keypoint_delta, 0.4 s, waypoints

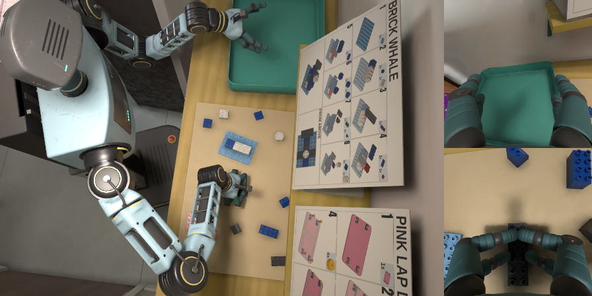R 62 1119 99, 45 88 -12, -24 0 -97, 0, tips 19 -7 108, 19 7 108, -19 18 109, -19 -19 109. L 115 871 596, 87 47 17, 4 28 -96, 112, tips 19 66 131, 19 -66 131, -19 -66 131, -19 66 131. Base. Camera 1147, -1 97 23, 100 1 0

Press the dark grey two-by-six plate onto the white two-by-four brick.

R514476553485500452470500460t500501499i500499499m500497498r500503499 L500500500500500500500500500 B500500500
